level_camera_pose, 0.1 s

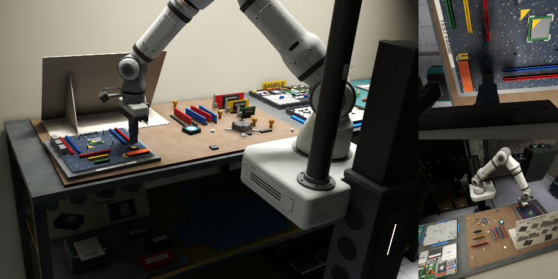R -201 515 1184, 0 100 0, -55 0 83, 0. Base. Camera 1430, 2 39 92, 100 -6 0
R450629546500600500445500583000 B500500500

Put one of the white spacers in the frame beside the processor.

R450626546500600500445500583000
